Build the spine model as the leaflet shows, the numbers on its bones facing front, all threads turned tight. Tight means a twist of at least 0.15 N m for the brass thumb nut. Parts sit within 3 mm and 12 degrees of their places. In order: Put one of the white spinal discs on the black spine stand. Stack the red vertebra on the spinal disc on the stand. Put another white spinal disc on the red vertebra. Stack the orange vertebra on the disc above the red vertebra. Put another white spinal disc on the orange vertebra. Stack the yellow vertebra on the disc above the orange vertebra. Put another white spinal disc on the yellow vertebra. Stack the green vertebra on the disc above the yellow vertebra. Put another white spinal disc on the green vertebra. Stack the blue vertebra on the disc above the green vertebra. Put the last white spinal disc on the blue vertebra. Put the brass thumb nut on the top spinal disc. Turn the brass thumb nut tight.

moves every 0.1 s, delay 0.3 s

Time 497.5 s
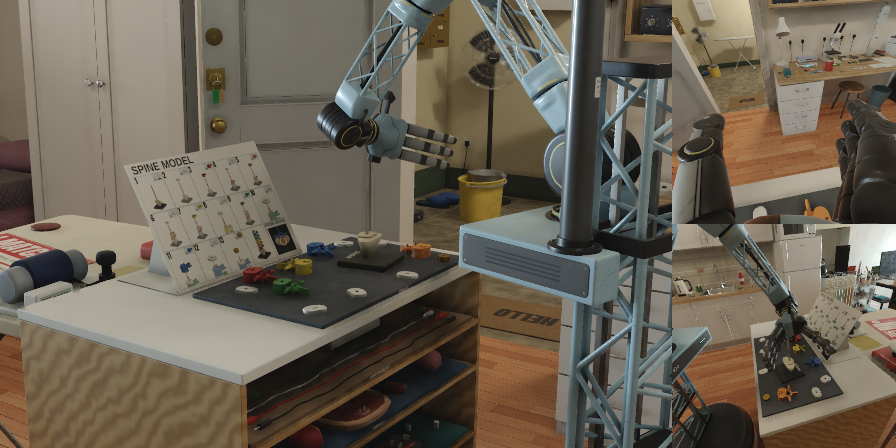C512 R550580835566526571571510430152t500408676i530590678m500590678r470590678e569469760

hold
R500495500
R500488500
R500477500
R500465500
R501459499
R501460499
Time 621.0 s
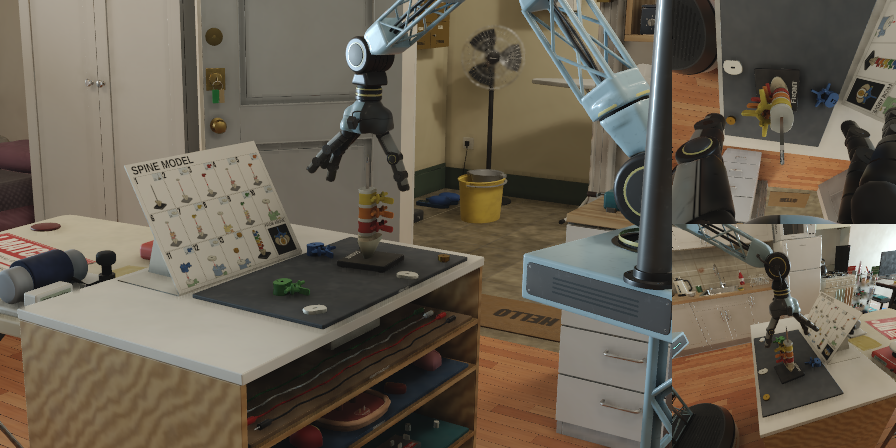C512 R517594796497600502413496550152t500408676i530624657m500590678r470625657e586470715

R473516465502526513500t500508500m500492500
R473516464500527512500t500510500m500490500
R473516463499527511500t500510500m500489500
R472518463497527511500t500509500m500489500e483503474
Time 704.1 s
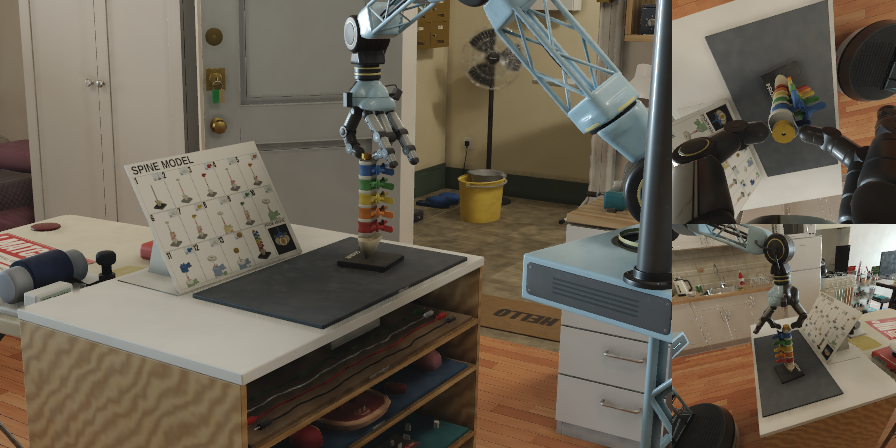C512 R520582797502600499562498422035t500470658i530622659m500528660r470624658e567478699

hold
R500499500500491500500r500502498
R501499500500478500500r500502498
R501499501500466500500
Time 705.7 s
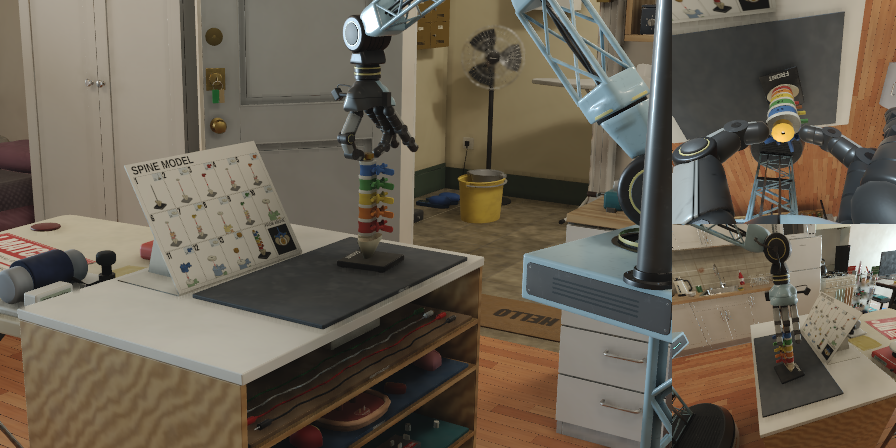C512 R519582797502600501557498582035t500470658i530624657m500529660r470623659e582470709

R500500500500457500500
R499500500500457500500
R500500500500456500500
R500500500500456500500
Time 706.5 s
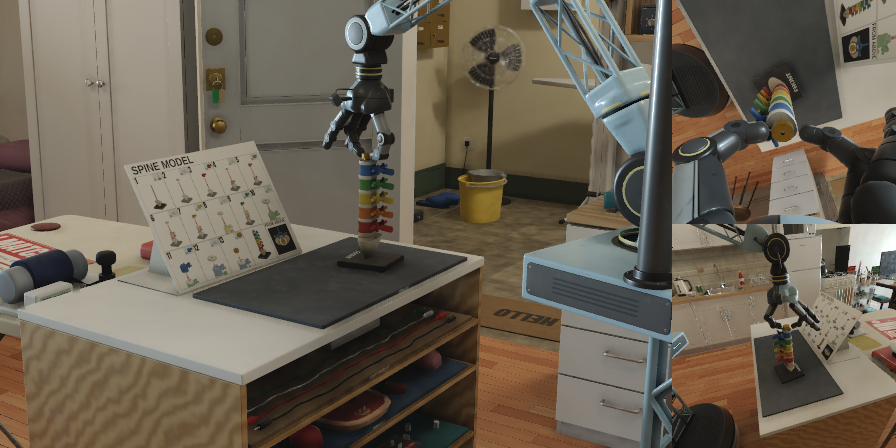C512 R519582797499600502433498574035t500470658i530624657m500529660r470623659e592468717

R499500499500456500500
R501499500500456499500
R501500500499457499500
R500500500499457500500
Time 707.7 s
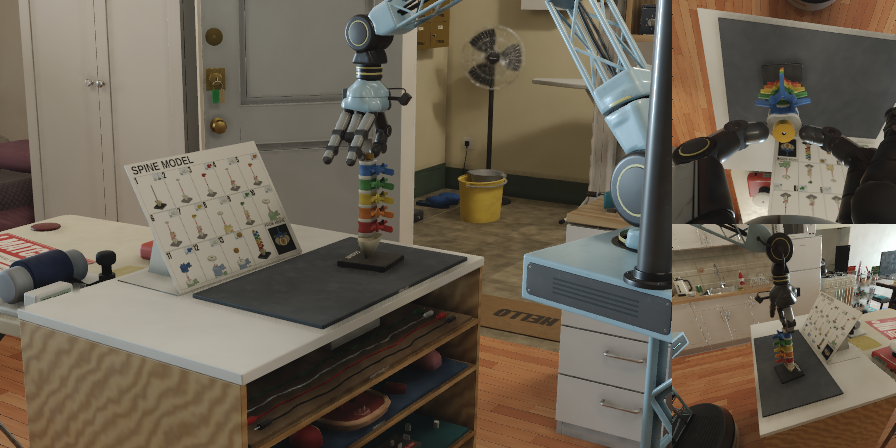C512 R519582797500600499462498408035t500470658i530624657m500529660r470623659e604470730

R500500500500455500500
R500500501500456500500t500503500m500497500r500502498
R501500500500457499500t500501500m500499500
R500500500500466499500t500503499i500497503m500496499r500499500
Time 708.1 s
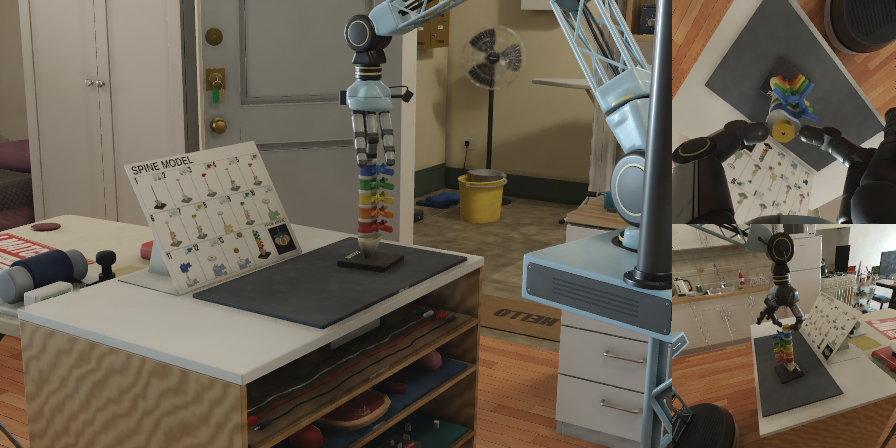C512 R519582797500600499537498407035t500470658i530624657m500528660r470623659e607471735

R500500500499483500500t500502500i500501500m500498500r500503497
Rt500505500i500501500m500496500
R500501500500503500500t500503500m500496501
R500501500500511500500t500504500m500496501
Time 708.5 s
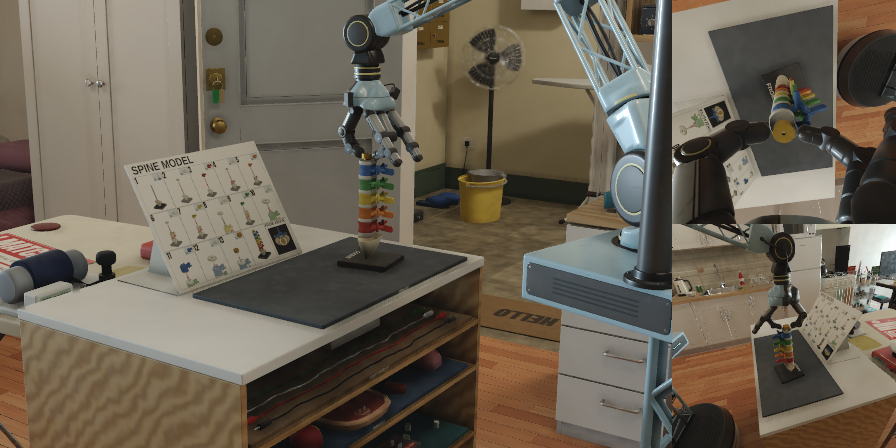C512 R519582797502600499570498429030t500472658i530623658m500526659r470619662e610473739

R500500499500522500500t500503500m500496500
R501500500500532500500t500503500m500500499
R500500499500540500500t500499499m500498499r500503497
R500500500500544500500t500501498i500498502m500495498r500501499
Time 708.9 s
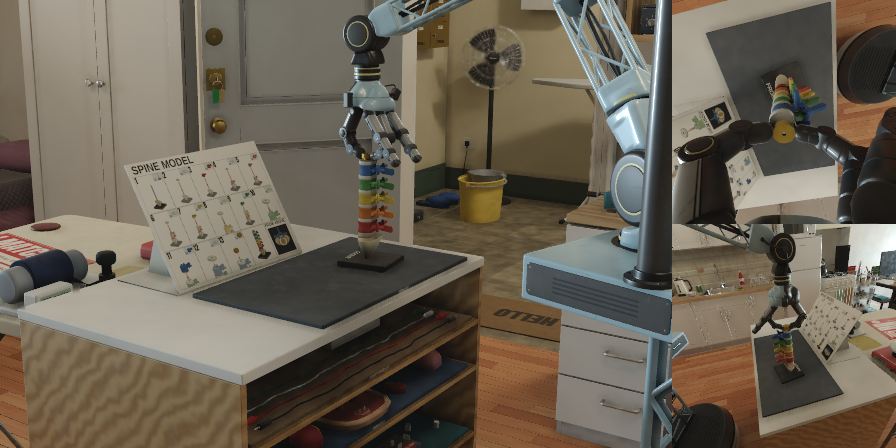C512 R519582797501600498557498418024t500475658i530624658m500522660r470621660e609472738

R500499500501545500500t500503498i500493505m500491497r500496503
R499499500501544500500i500490508m500492497r500493505
R500499500500544500500t500504498m500492497r500493505
R500499501500544500500t500505498i500492506r500496503
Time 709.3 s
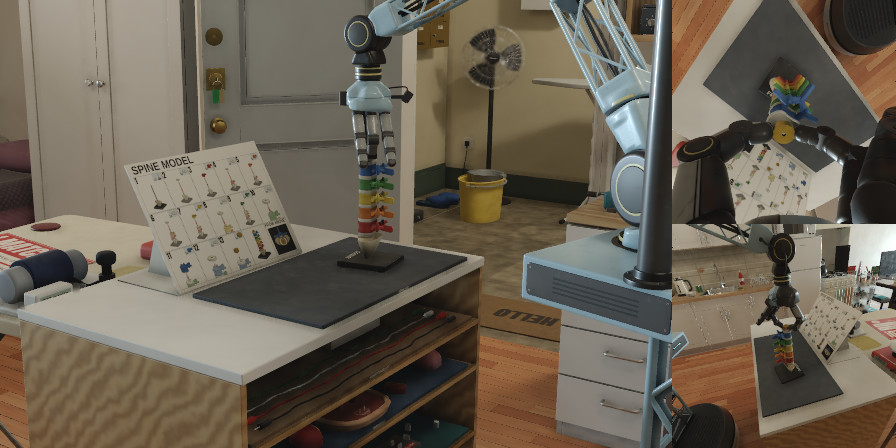C512 R519582797500600498488498401022t500475657i530619662m500521660r470616664e606471733

R500499501500543500500i500492505r500499500
R500499501500543501500i500492505m500492497r500501499
R500499501500544500500i500492505r500501499
R500499500500544500500i500492505e488498487
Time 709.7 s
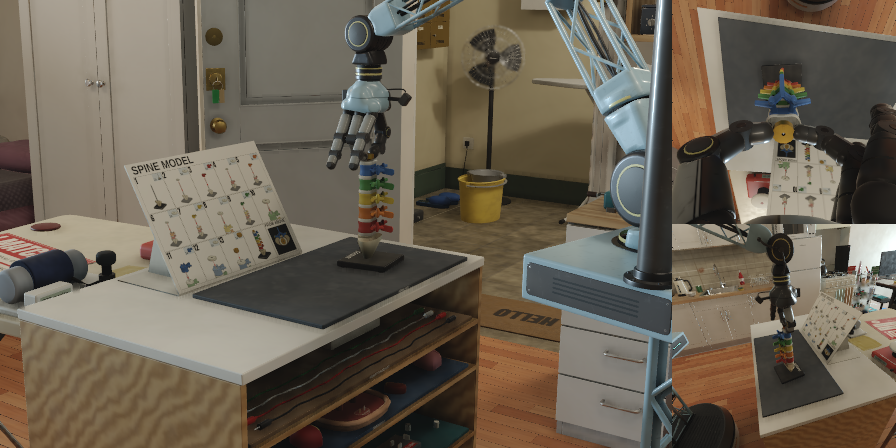C512 R519582797499600498435498424022t500476657i530611668m500521660r470607671e602469729

R500500501500543500500i500492504
R500499501500543500500
R500499501500544500500
R500499500500544500500i500496502
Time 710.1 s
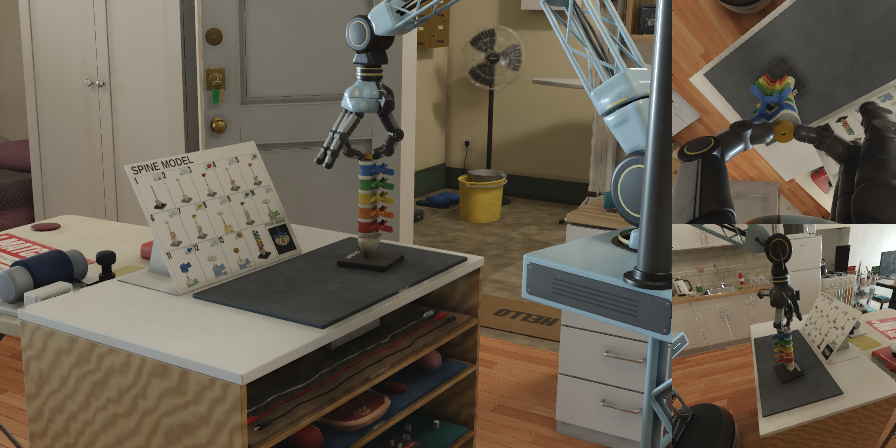C512 R519582797498600499402498481021t500476658i530601674m500521660r470603673e598468723

R500499500500544500500
R501500501500543500500
R501499501500543500500
R501499501500544500500
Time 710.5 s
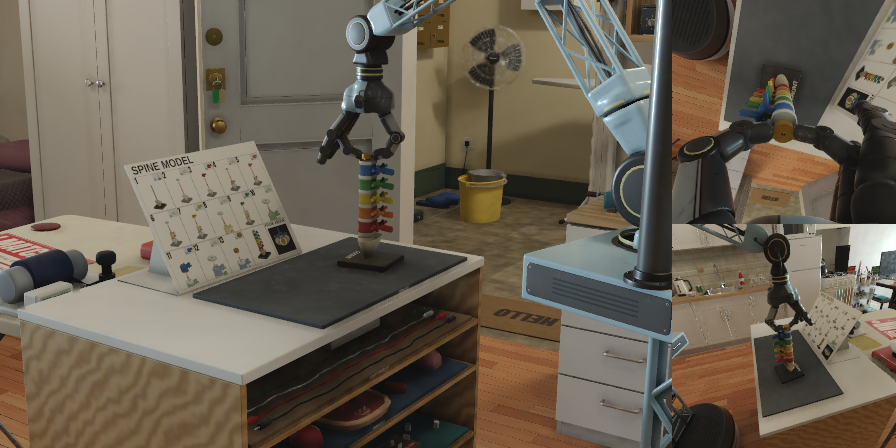C512 R519582797498600501412498547021t500476658i530596676m500520660r470603673e594468719

R501500500500544500500
R501499500500544500500
R501499500500544500500
R501499500500543500500
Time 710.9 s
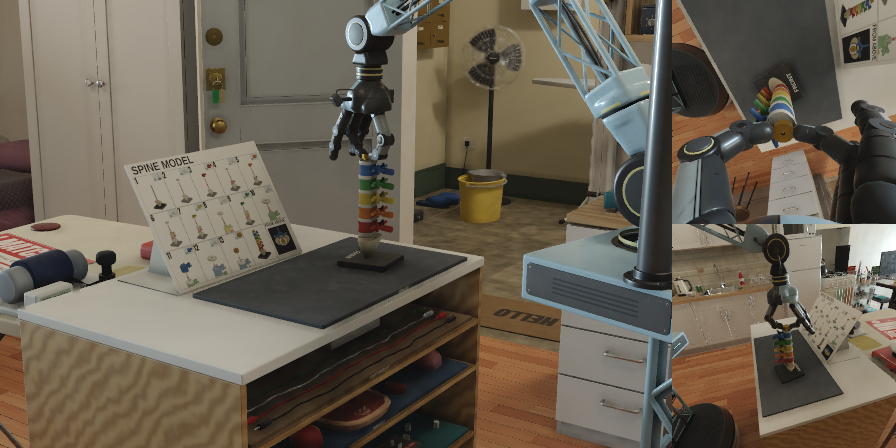C512 R519582797499600502460498592021t500476658i530595677m500520660r470603673e590468715

R501499500500543500500
R501499500500544500500
R501499500500544500500
R501499500500543500500
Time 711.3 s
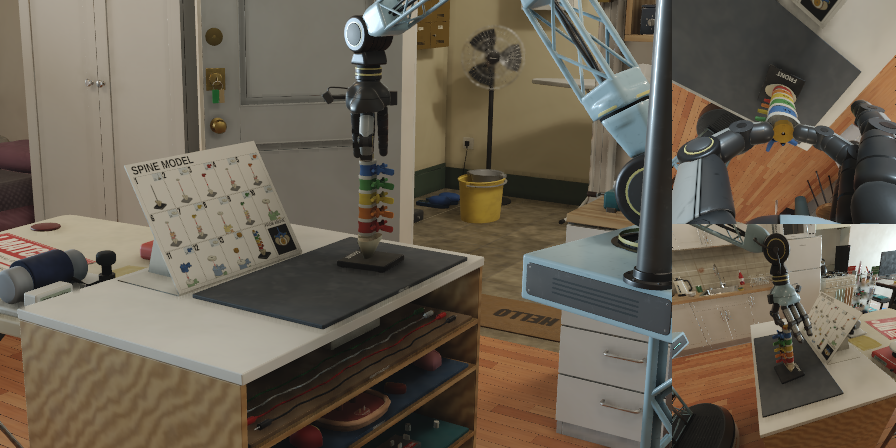C512 R519582797501600502526498597021t500476658i530595677m500520660r470603673e585469711

R501499500500543500500
R501499500500544500500
R500499500500544500500e485506489
R500499500500544500500
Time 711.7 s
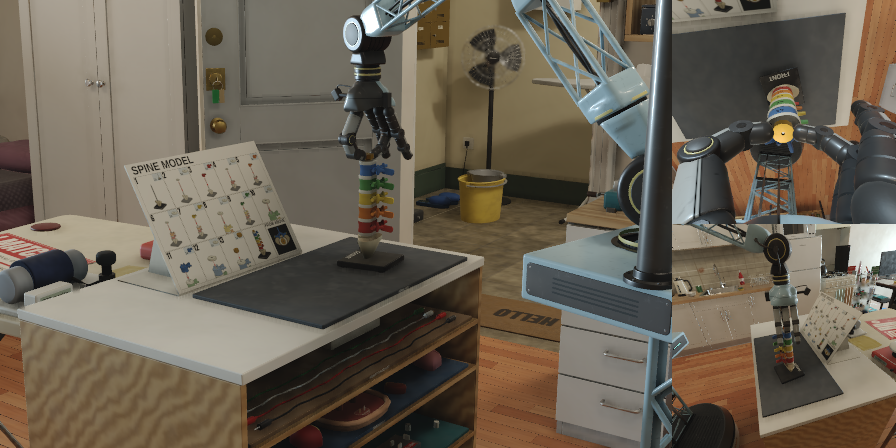C512 R520582797502600501580498560021t500475658i530595677m500520660r470603673e580471708

R500499500500545500500
R500499500500546500500
R500499500500546500500
R500500500500545500500
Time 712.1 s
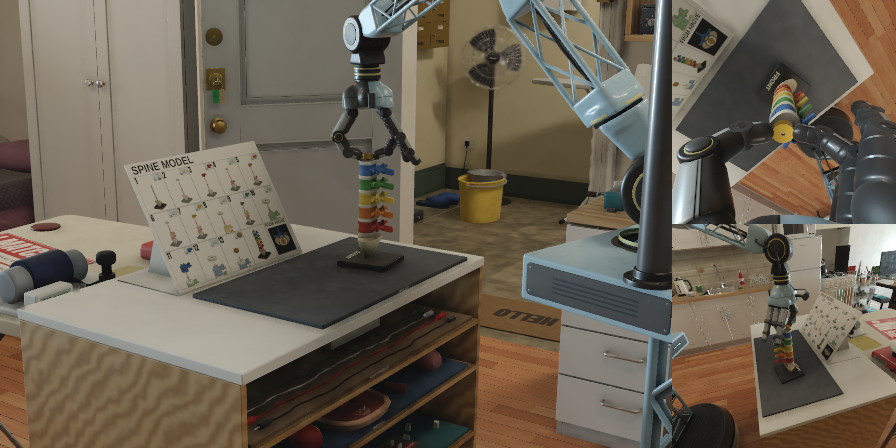C512 R520582797502600499599498486021t500475658i530595677m500520660r470603673e574474703

R500499500500543500500
R500499500500536500500t500503499m500495498r500503498
R500500500500519500500t500501500m500499500r500501500
Rt500499500m500501500
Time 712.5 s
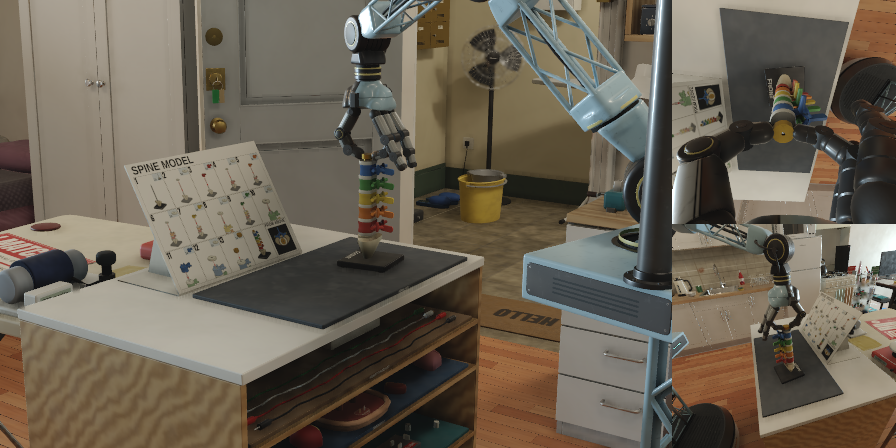C512 R520582797501600498574498433022t500476658i530595677m500520660r470603673e568477700

hold
Rt500498500
Rm500501500
Rt500495500i500504498m500505499r500501500
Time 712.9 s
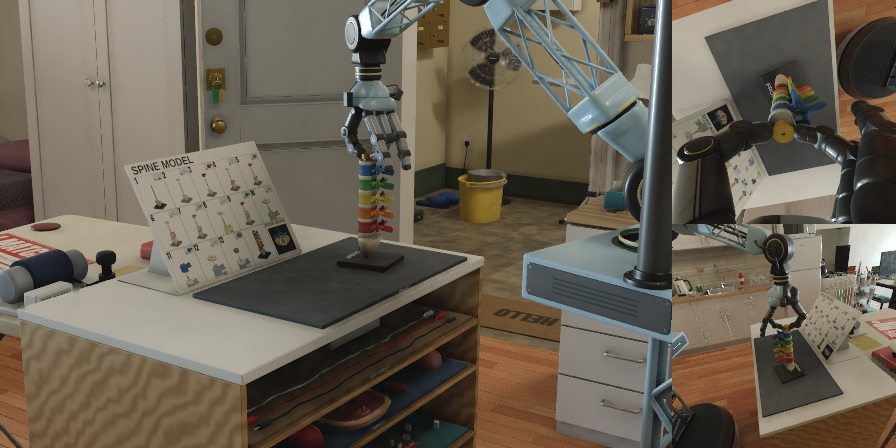C512 R520582797501600498561498421024t500474658i530595677m500522661r470604673e567478699

Rt500494500i500515491m500508499r500511493
Rt500496500i500517491m500506499r500515489
Rt500499500i500516490m500503500r500512491
Ri500515489r500507495
Ri500511491m500499500r500505496
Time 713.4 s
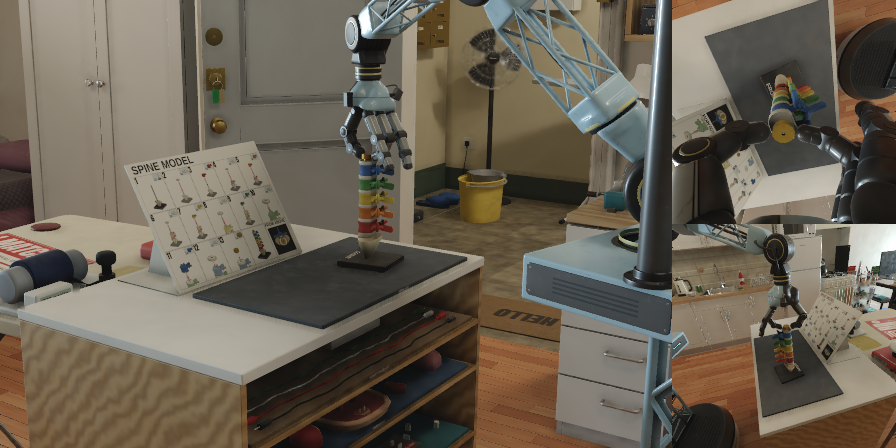C512 R520582797501600498562498421036t500470658i530606670m500528660r470610669e567478699

Ri500510492r500505496
Rr500506495
Rr500507494
Ri500501499
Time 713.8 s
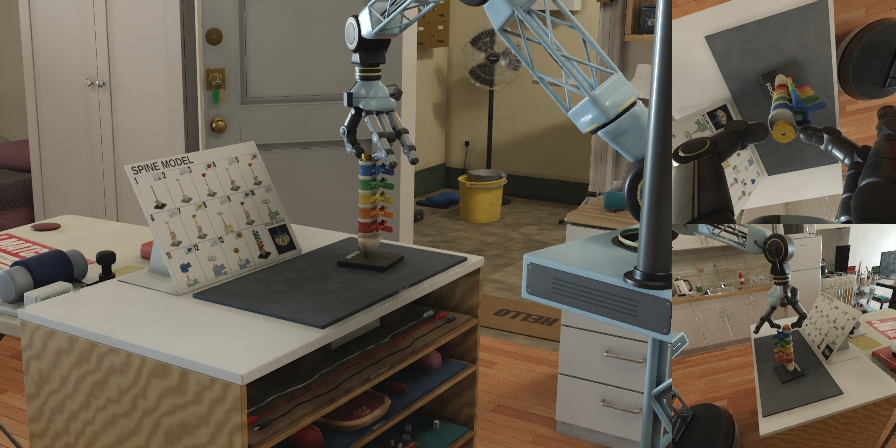C512 R520582797501600498562498421035t500470658i530622659m500528660r470618663e567478699

hold
R500499500500495500500
R501499500500483500500
R501499501500470500500
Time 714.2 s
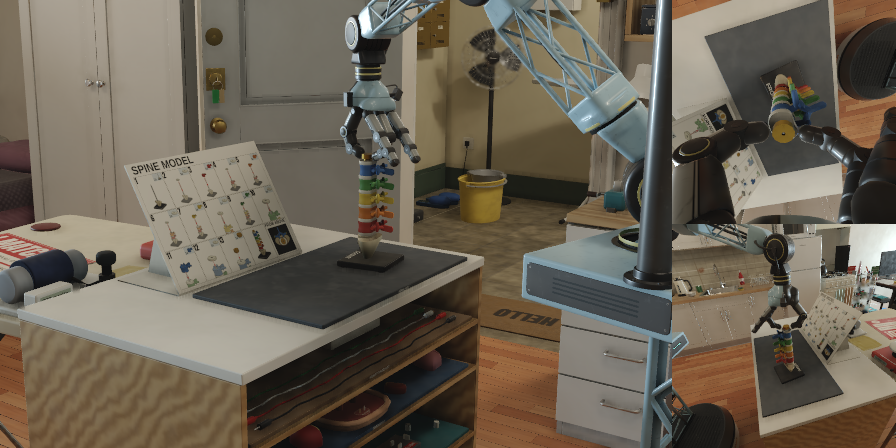C512 R520582797501600498562498421035t500470658i530624657m500528660r470624657e567478699

R501500501500460500500
R500500500500455500500
R500500500500455500500
R500500500500455500500
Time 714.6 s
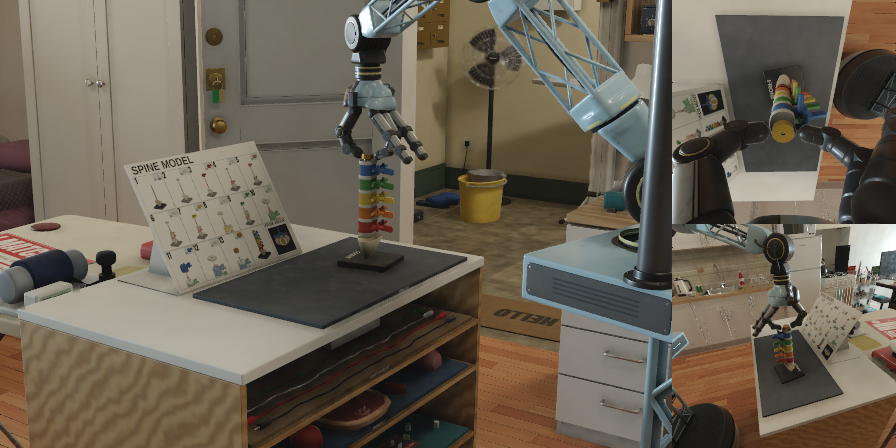C512 R520582797502600499588498453035t500470658i530624657m500528660r470625657e570476701

R500500500500455500500
R501499500500456500500
R501499500500457500500
R500500500500457501500
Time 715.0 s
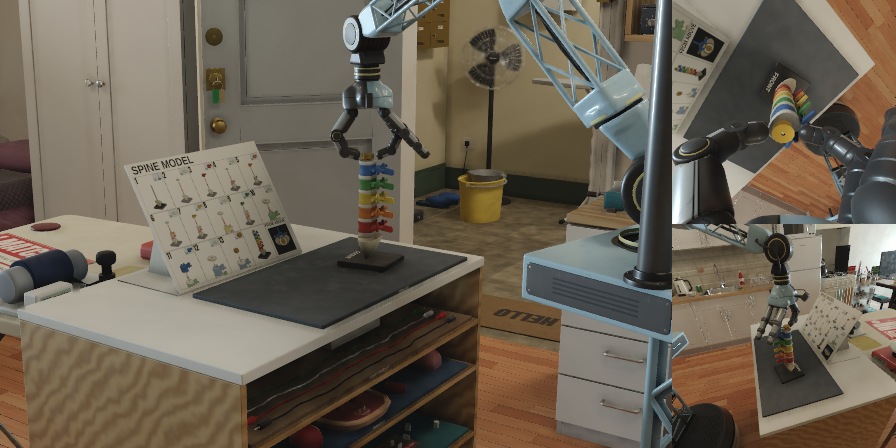C512 R520582797502600500598498521035t500470658i530624657m500528660r470625657e576473705

R499500500500456501500
R500499500500456500500
R500500500500457500500
R500500500500457500500
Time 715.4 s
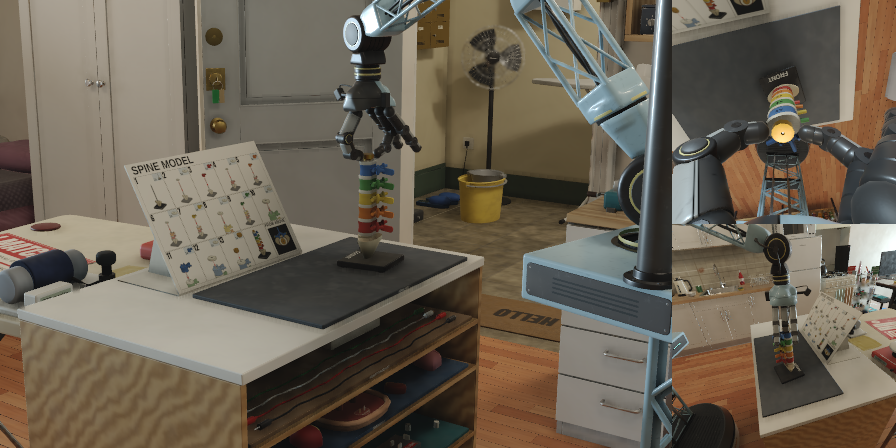C512 R520582797501600501563498578035t500470658i530624657m500528660r470625657e582470709

R501499500500456500500
R500500500500456500500
R500500500500457500500
R500500500500457500500
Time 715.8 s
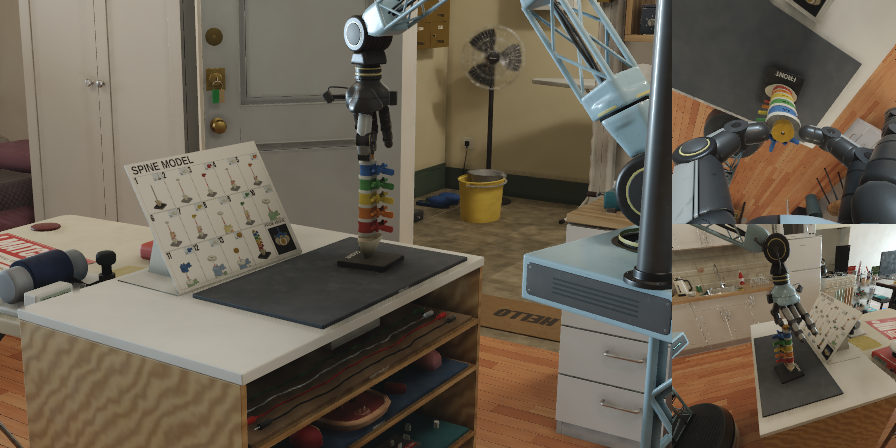C512 R520582797500600502492498600035t500470658i530624657m500528660r470625657e587469713

R500500500500457500500
R500500500500457500500
R500500500499457500500
R501500500499456500500e507500508
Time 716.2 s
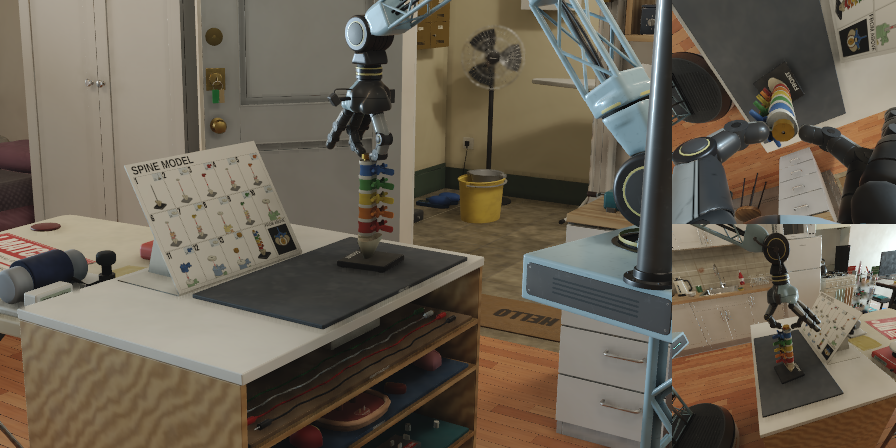C512 R519582797499600502439498579035t500470658i530624657m500528660r470625657e592468717

R500500500500456500500
R500500500500457500500
R500500500500457500500
R500500500500456500500
